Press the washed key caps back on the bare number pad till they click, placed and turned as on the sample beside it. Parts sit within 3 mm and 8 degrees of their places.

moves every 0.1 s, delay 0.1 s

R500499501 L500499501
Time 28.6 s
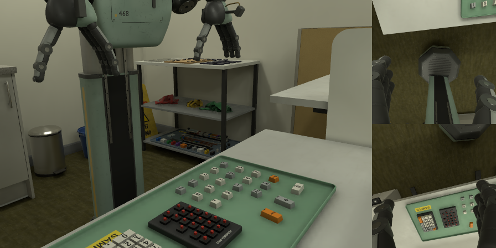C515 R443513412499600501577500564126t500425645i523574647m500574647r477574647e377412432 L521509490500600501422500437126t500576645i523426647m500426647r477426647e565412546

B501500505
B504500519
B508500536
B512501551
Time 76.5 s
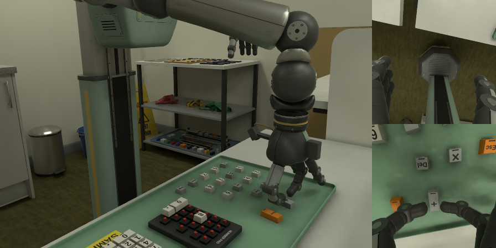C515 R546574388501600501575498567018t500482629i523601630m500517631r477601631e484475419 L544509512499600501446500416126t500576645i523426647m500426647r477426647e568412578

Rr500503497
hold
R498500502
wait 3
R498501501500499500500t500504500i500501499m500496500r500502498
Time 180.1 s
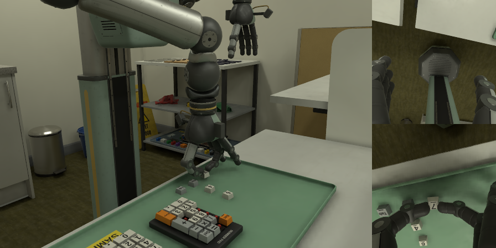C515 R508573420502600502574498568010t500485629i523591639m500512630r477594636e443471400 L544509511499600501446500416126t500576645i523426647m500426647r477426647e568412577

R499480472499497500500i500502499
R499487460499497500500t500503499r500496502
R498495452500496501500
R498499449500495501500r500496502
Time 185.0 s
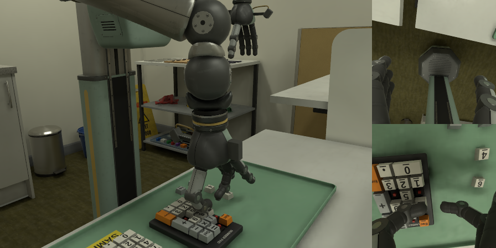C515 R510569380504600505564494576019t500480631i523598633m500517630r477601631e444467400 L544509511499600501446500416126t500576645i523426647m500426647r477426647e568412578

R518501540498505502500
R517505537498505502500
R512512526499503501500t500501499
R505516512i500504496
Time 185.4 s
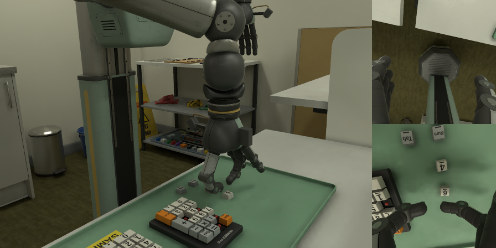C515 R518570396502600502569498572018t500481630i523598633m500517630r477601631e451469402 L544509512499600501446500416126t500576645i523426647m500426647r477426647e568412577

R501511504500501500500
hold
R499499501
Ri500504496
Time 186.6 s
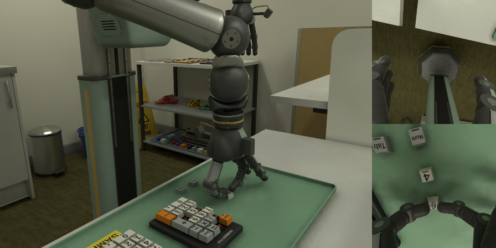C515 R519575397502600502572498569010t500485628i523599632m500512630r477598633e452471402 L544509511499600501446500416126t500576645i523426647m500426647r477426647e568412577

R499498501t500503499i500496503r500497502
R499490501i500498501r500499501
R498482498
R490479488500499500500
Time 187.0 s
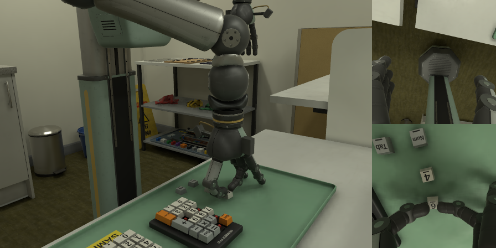C515 R519573397502600502572498570010t500485629i523589640m500512630r477591639e451469402 L544509511499600501446500416126t500576645i523426647m500426647r477426647e568412577

R480480477500497500500i500503498m500495498r500500499
R472488468500496500500
R469495463499495500500
R469499462499495500500t500504498r500494503
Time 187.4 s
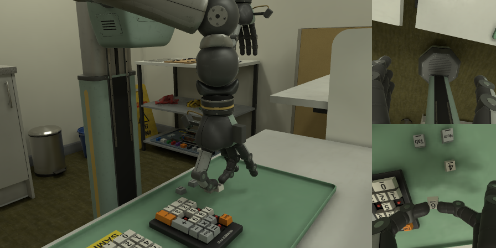C515 R511567388502600502569498572010t500485629i523588640m500512631r477590639e444466400 L544509512499600501446500416126t500576645i523426647m500426647r477426647e568412577

R472500465499495500500e487496498
R476501472499496501500e493497499
R483501481r500496503e497498500
R491501492500499500500
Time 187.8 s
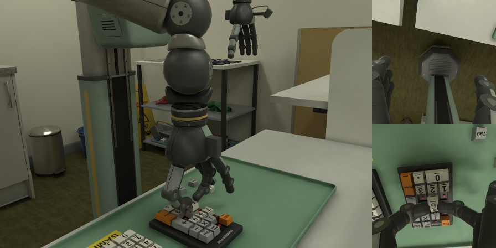C515 R498567372501600501564499577009t500485629i523589640m500512631r477585641e436465399 L544509511499600501446500416126t500576645i523426647m500426647r477426647e568412578

hold
R500499501
hold
hold
R500500502
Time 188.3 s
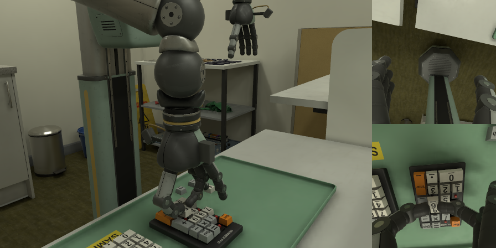C515 R497568370501600501563498577009t500485629i523589640m500512631r477583643e436465399 L544509511499600501446500416126t500576645i523426647m500426647r477426647e568412578

R501502502
R501503502
R500504501
R499503501
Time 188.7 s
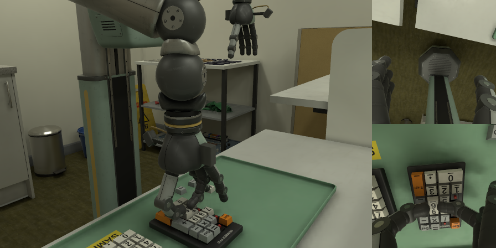C515 R497569371501600501563498577009t500485629i523589640m500512631r477583643e436465399 L544509511499600501446500416126t500576645i523426647m500426647r477426647e568412578

R499501501
hold
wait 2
R500499501500500499500t500502499i500501499m500497498
R499499501501500499500t500499500i500501500m500499500
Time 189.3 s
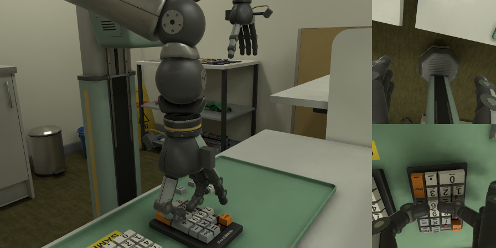C515 R497570370501600501563498577009t500485629i523589640m500512631r477583643e436466399 L544509511499600501446500416126t500576645i523426647m500426647r477426647e568412578

R499498501m500501500
R500497501i500501499
R500495502501500498500t500498500m500502500
R500493503503500497500t500496500i500506496m500505500r500508495
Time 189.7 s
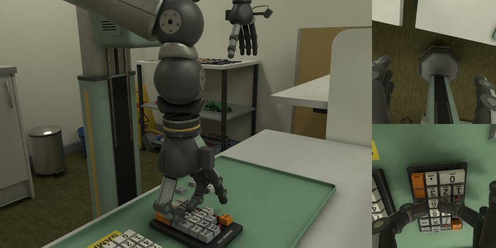C515 R497570370502600502563497577011t500484629i523589640m500513631r477583643e435466399 L544509511499600501446500416126t500576645i523426647m500426647r477426647e568412578

R504495507t500497500i500509493r500512492
R508498512i500510492r500513491
R507501511i500505496r500512491
R502502505i500508493r500509493
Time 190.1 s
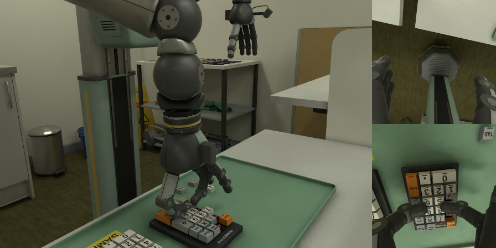C515 R499569373505600505563493577018t500481629i523595635m500517631r477593637e435465399 L543509511500600501446500416126t500576645i523426647m500426647r477426647e568412578

R500504501r500506495
R499505500i500504496
R499506501i500503497
R499506502t500500501i500503497r500501499
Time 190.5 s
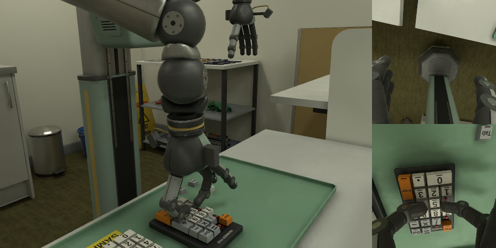C515 R500570374505600505563493577018t500481628i523600631m500517631r477601630e436466399 L544509511499600501446500416126t500576645i523426647m500426647r477426647e568412578

R499506502i500503498
Rt500499503
hold
Rt500498504
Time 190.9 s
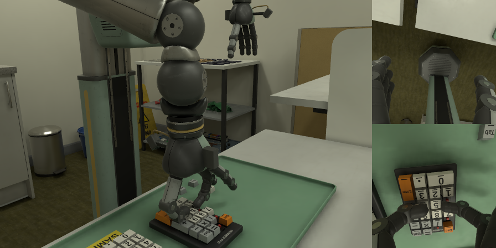C515 R499571373505600504563494577017t500483627i523601630m500517631r477602629e436467399 L544509512499600501446500416126t500576645i523426647m500426647r477426647e568412577

R500503503i500501499
R501496505t500498505
R502489509t500497505
R506490523500499500500
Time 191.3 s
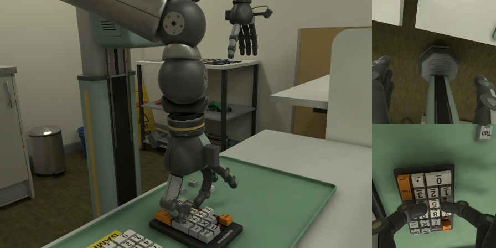C515 R500569375504600505563494577019t500481631i523602629m500517631r477602629e436466399 L544510511499600501446500416126t500576645i523426647m500426647r477426647e568412577

R511493537499499501500t500500499
R514497546499499502500t500501498
R516499549499498501500
R514503546498498501500e515503502
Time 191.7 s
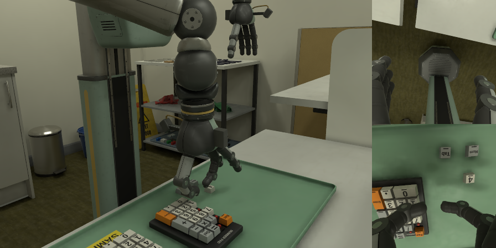C515 R505568390503600503562496578019t500481630i523602629m500517631r477602629e436466399 L544509512499600501446500416126t500576645i523426647m500426647r477426647e568412578

R512507539e518502502
R508512526e516507503
R503516513500500501500e511510503
R500511504
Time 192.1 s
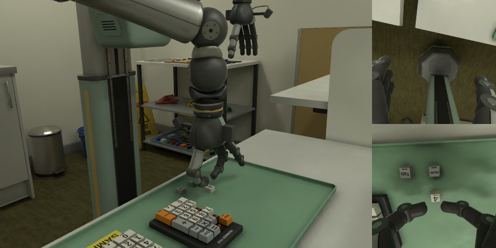C515 R510573404501600502561498579019t500481629i523602629m500517631r477602629e443469400 L544509511500600501446500416126t500576645i523426647m500426647r477426647e568412577

hold
R500498501
hold
Rt500502500m500498500
R500501501500499499500t500505500m500494500
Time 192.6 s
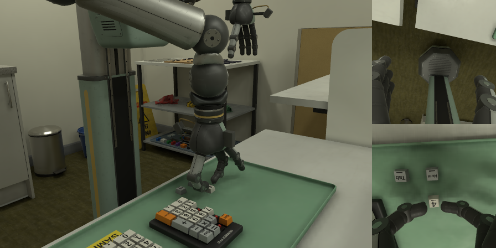C515 R510574405501600502561498579019t500481629i523602629m500517631r477602629e444469400 L544509511499600501446500416126t500576645i523426647m500426647r477426647e568412577

R500503501500498499500
R499502501500498500500t500505499
R500500501t500501498i500499501m500497498r500499501
Rt500502498i500494505m500495497r500496503
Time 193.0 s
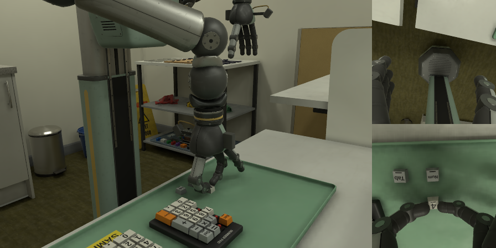C515 R510575405501600502559498581010t500485630i523602629m500513631r477602629e444470400 L544509511499600501446500416126t500576645i523426647m500426647r477426647e568412577

Rr500494505
Rt500503498i500494505r500494505
R499497501i500494505r500494505
R499489501i500493505m500495497r500493505
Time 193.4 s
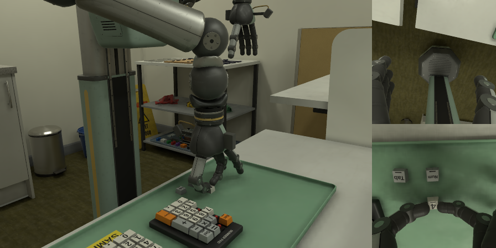C515 R510576405501600502559498581010t500485629i523597634m500512631r477597633e444470400 L544509511499600501446500416126t500576645i523426647m500426647r477426647e568412577

R499480497i500493505r500493504
R495478481500501500500r500493504
R490482464500502500500i500496503m500495498r500494504
R487490454499503500500
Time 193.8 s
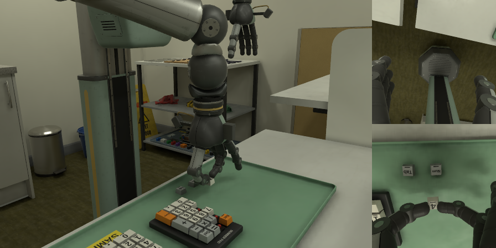C515 R509568399502600502560498580010t500485629i523589640m500512630r477588639e440466399 L544509512499600501446500416126t500576645i523426647m500426647r477426647e568412577

R487497452499503501500i500499500r500496503
R489501461i500502498r500496502
R493502473499501500500i500502498e505498500
R496501486499501500500i500498501
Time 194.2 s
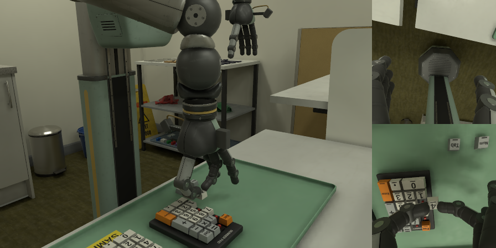C515 R503568380501600502563498578010t500485629i523588640m500512631r477583643e439465399 L544509511499600501446500416126t500576645i523426647m500426647r477426647e568412578

Ri500495503
hold
hold
hold
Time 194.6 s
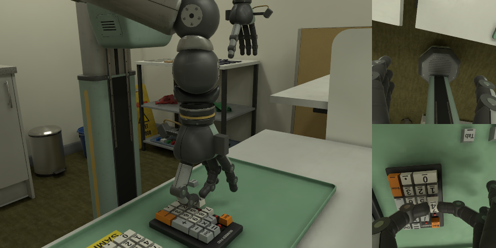C515 R503568378501600501563499578010t500485629i523584642m500512631r477582643e439465399 L544509511499600501446500416126t500576645i523426647m500426647r477426647e568412578

hold
R500501502
R500502502
R500503502
R499504501
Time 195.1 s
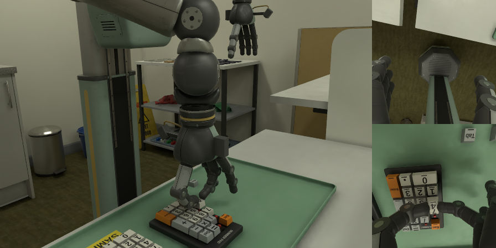C515 R503569378501600501563499578010t500485629i523584642m500512631r477582643e439466399 L544509511499600501446500416126t500576645i523426647m500426647r477426647e568412578

R499503501
R500502501
hold
hold
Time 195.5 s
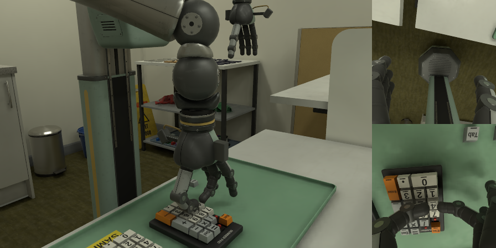C515 R503571378501600501563499578010t500485629i523584642m500512631r477582643e440466399 L544509511499600501446500416126t500576645i523426647m500426647r477426647e568412578

hold
Rt500502499m500497498
R499498501501500499500t500499500m500499500
Rm500501500
R499497501t500499500
R500494501502500498500t500498500m500502500
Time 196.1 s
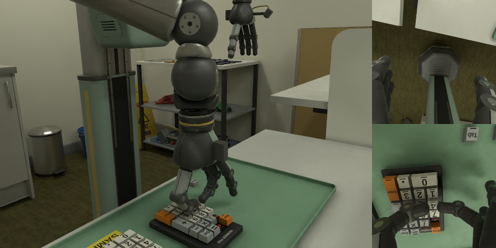C515 R503570378502600502563497578010t500484629i523584642m500512631r477582643e439466399 L544509511499600501446500416126t500576645i523426647m500426647r477426647e568412578

R501492502503500497500t500497500i500509494m500505500r500510494
R504494507502500498500i500513492m500504500r500513492
R508498512i500513491r500513492
R507501510i500510492r500510493
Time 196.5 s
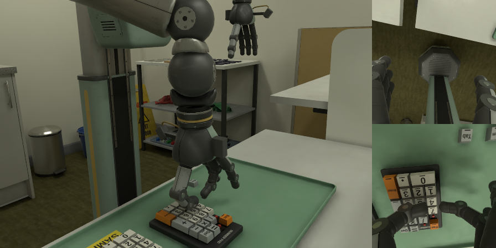C515 R504568380505600505563493577017t500482629i523594637m500516631r477592637e438466399 L544509511500600501446500416126t500576645i523426647m500426647r477426647e568412578

R503503505i500507494r500508494
R500505502r500506495
R499506501
R499505501
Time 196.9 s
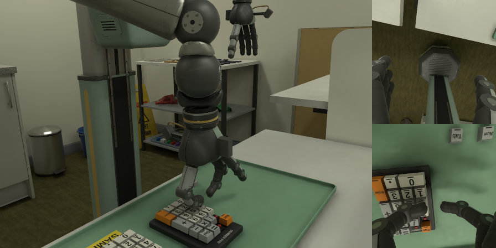C515 R506570381504600505563493577018t500481628i523602630m500517631r477601630e439467399 L544509511499600501446500416126t500576645i523426647m500426647r477426647e568412578

R499506501
R499506502
Rt500499503
Rt500498504
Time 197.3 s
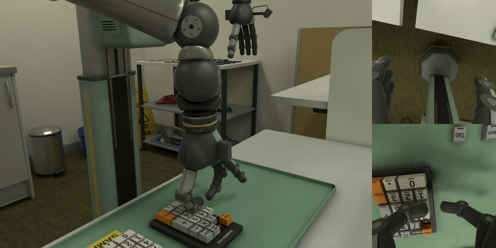C515 R506571381504600504563494577017t500483626i523602630m500517631r477602629e440467400 L544509512500600501446500416126t500576645i523426647m500426647r477426647e568412577

hold
R500502502
R500496504t500497505
R499489508
R496490522500500500500t500498503
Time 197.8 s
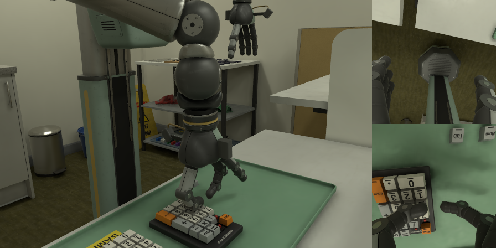C515 R506570382504600505563494577018t500481630i523602630m500517631r477602629e439467399 L544510511499600501446500416126t500576645i523426647m500426647r477426647e568412577

R494493537499500501500t500500499
R493497547t500501498
R492499548499500501500
R493504546499499501500t500501499e501500500
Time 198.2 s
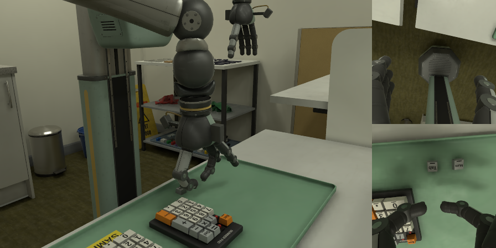C515 R503568398503600503563495578019t500481630i523602630m500517631r477602629e434466399 L544509512499600501446500416126t500576645i523426647m500426647r477426647e568412578

R494507539499499501500e507503501
R496512526499500501500e507506501
R498516513
R499511505
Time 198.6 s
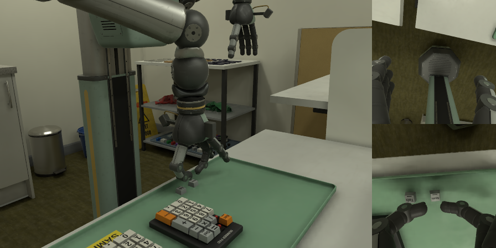C515 R501572411502600501563498578018t500481629i523602630m500517631r477602629e435468399 L544510512499600501446500416126t500576645i523426647m500426647r477426647e568412577

hold
hold
hold
R500501501500498500500t500502500m500498500
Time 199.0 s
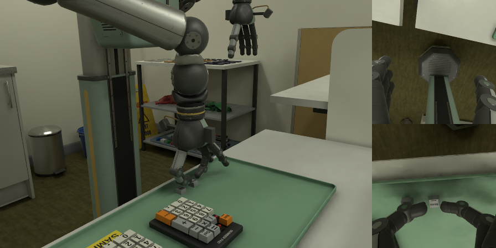C515 R501574412502600502563498578018t500481629i523602630m500517631r477602629e435469399 L544509511499600501446500416126t500576645i523426647m500426647r477426647e568412577

R501503501500496500500t500505500m500495500
Rm500495500
R500500501t500505500
Rt500501498i500499501m500497498r500499501
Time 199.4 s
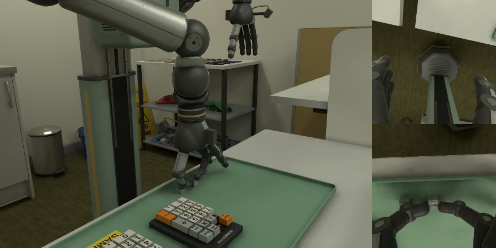C515 R502575412502600502560497580010t500485629i523602630m500513631r477602629e436470399 L544509511499600501446500416126t500576645i523426647m500426647r477426647e568412577

Rt500502498i500494505m500495497r500494505
hold
R499498501i500494505m500495498r500494505
R499492501t500503499i500494505r500494505
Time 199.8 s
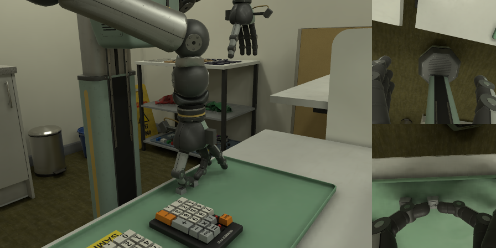C515 R502575412502600502560498580010t500485629i523597634m500512630r477598633e436470399 L544509511499600501446500416126t500576645i523426647m500426647r477426647e568412577

R500484498t500503498i500493505r500493505
R503480488r500493505
R506480477500501500500
R509486466t500504498i500497502r500496502
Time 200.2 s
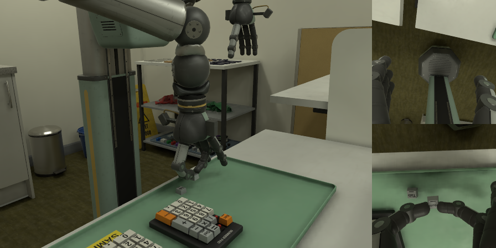C515 R503568406502600502560497580010t500485629i523590639m500512631r477590639e435466399 L544509512499600501446500416126t500576645i523426647m500426647r477426647e568412577

R510494457500501501500i500496502m500495497
R510498454499502501500
R511499454r500496502
R510499458499501500500i500496502r500495502
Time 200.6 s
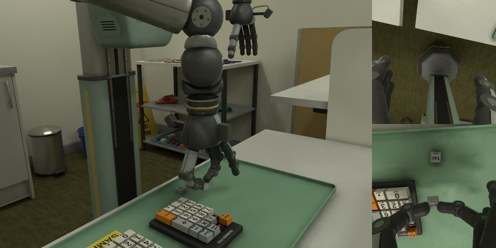C515 R507567389501600502562498578010t500485629i523586641m500512631r477587641e438466399 L544509511499600501446500416126t500576645i523426647m500426647r477426647e568412577

R508499462
R506500471499501500500
R505501479
R503501490
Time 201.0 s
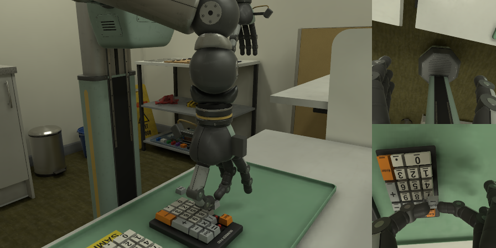C515 R510567374501600502563498578010t500485629i523583643m500512631r477582643e447466400 L544509511500600501446500416126t500576645i523426647m500426647r477426647e568412578

R500500498
hold
hold
R500500502
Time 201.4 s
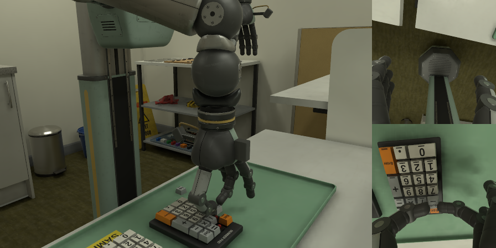C515 R510568372501600501563499578010t500485629i523582643m500512631r477582643e449467401 L544509511499600501446500416126t500576645i523426647m500426647r477426647e568412578

R501502501
R501503501
R500504501
R499503502
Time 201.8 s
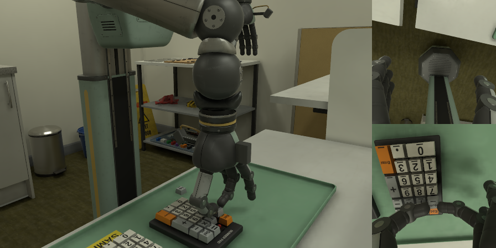C515 R511569372501600501563499578010t500485629i523582643m500512631r477582643e450468401 L544509511499600501446500416126t500576645i523426647m500426647r477426647e568412578

R499501502
R499500501
R499499501
hold
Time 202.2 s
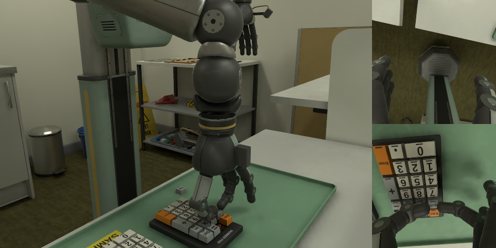C515 R511570372501600501563499578010t500485629i523582643m500512631r477582643e450468401 L544509511499600501446500416126t500576645i523426647m500426647r477426647e568412578

hold
R499499501500500499500t500503499m500496498
Rt500501499m500499499
R499498502t500499500m500501500
R500497502501500500500
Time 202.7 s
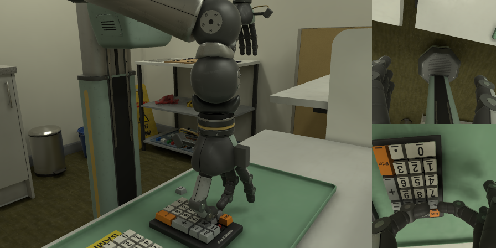C515 R511570372502600501563498578010t500485629i523582643m500512631r477582643e449468401 L544509511499600501446500416126t500576645i523426647m500426647r477426647e568412578

R500494501502500498500t500498500m500502500e503496499
R501492502503500497500t500496500i500510494m500504500r500510495
R504494507t500497500i500513492m500504500r500512493
R508498512501500499500i500515490r500513492
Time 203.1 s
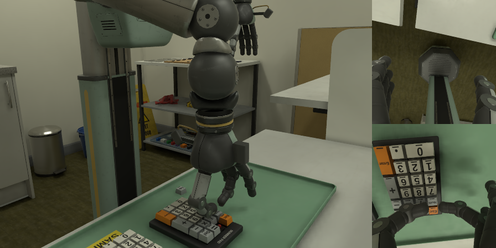C515 R511568373504600505563494577016t500482629i523590639m500516630r477589639e448467401 L544509511500600501446500416126t500576645i523426647m500426647r477426647e568412577

R506501510i500511492r500511492
R502503505i500508494r500509493
R500504502r500506495
R499505501i500502498r500504497
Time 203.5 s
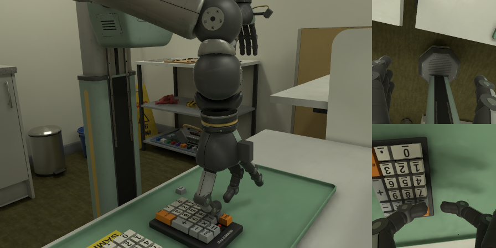C515 R513570375505600505563493577018t500481629i523602630m500517631r477600631e449468401 L544509511499600501446500416126t500576645i523426647m500426647r477426647e568412577

R499506501i500501499
R499506502
R499506502i500503497
hold
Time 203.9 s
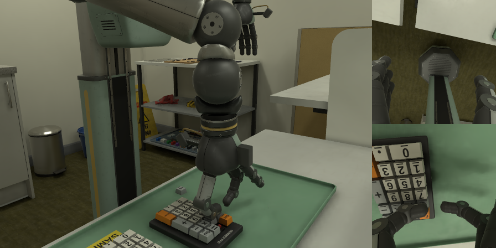C515 R513571375505600505563494577017t500482627i523601631m500517631r477603629e450468401 L544509512500600501446500416126t500576645i523426647m500426647r477426647e568412577

Rt500498503
Rt500498504
R500502503t500497505
R498495504
R495489508501501500500t500497505
R486490521500502500500
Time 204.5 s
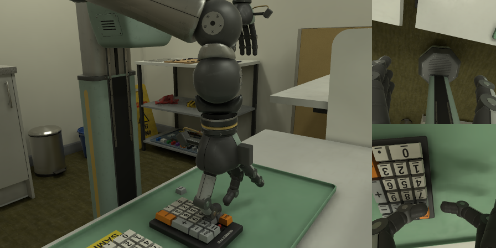C515 R513570375504600505563494578018t500481629i523601631m500517631r477603629e449468401 L544509511499600501446500416126t500576645i523426647m500426647r477426647e568412577

R478494534499502501500t500501499
R472497541498502501500t500502498
R472499542498502501500
R474502541499502501500e477500499
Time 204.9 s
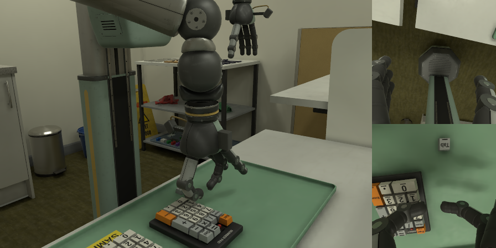C515 R503568390503600502566496575019t500481630i523601631m500517631r477603629e433467399 L543509512499600501446500416126t500576645i523426647m500426647r477426647e568412577

R476507537500502501500e483501500
R484513524500501501500t500500499e495503500
R493516512500501501500e502505500
R498510505e503507501
